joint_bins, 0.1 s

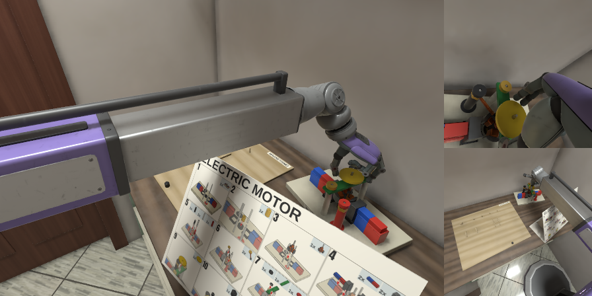R joints 1 87 302 -27 -61 52, 921 -79 145, 0 2 -100, 71 -70 -1, 62, tips 15 8 122, 25 84 123, 7 85 124, -8 28 66, -17 31 58. Torso joints 696. Base. Camera 387 -352 584, 41 72 -57, 86 -51 -3

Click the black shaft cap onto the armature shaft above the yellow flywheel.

128 128 128 128 128 128 189 128 128 128 128 128 128 128 128 128 128 129 129 128 128 128 128 128 128 128
